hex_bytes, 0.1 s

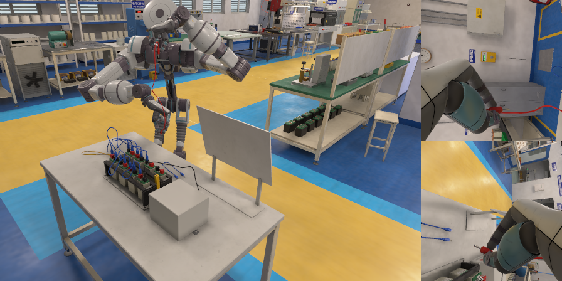R -249 664 1469, 4 74 -67, 100 0 5, 0, tips 22 43 153, 24 70 155, 9 56 79. L -250 235 1493, 11 62 -77, 96 14 25, 0, tips 22 -44 153, 24 -71 155, 9 -56 79. Base. Camera 920, 1 44 90, 100 -3 0

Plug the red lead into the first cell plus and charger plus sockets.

7FF7FB80E800800800FFF7F37CC80D7F483480D800800800800800800800800800FFF800800800800800800800800800800800800
